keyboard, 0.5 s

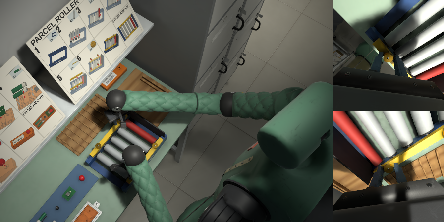R -131 1661 724, -1 100 0, -84 0 -55, 31. L -52 1662 485, 0 100 0, -6 0 100, 31. Base. Camera 1742, 5 90 42, 100 -5 0

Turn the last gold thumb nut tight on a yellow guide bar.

R> a1 s1 e45 x17 L> s1 i1 e45 x17
